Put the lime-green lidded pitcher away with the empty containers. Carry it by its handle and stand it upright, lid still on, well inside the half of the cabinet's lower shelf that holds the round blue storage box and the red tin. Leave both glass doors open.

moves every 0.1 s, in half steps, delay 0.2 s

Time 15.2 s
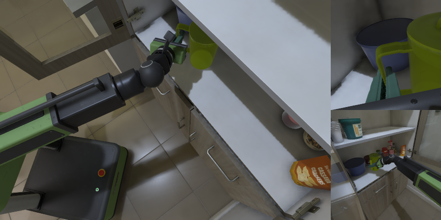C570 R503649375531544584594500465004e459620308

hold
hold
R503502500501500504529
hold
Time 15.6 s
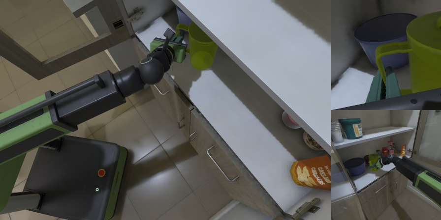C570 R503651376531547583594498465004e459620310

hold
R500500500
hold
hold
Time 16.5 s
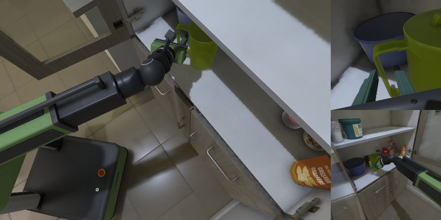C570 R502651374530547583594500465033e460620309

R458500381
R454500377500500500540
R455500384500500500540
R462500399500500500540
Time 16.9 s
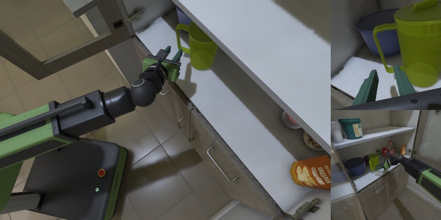C570 R496651357531547583594500465033e453620295

R475502432500500500540
R488502463498500501540
R497502487498500501532
hold
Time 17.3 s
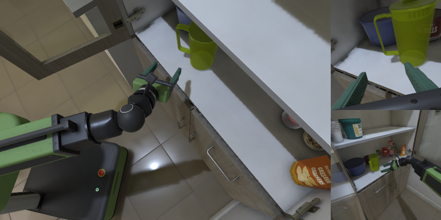C570 R490651341531547583594500465085e445620280

hold
hold
hold
hold
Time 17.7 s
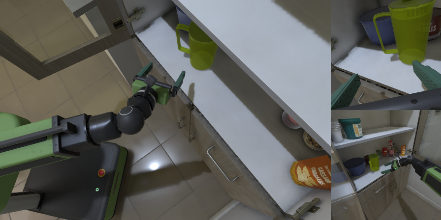C570 R490651340531547583594500465110e445620279

hold
hold
hold
hold
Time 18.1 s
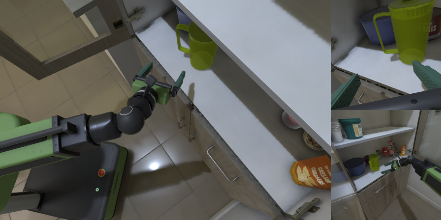C570 R490651340531547583594500465110e445620279

hold
hold
hold
hold
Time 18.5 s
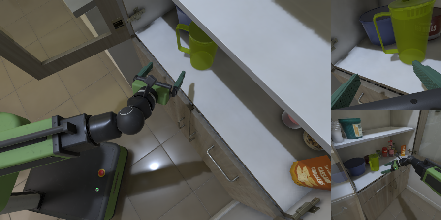C570 R490651340531547583594500465110e445620279

done
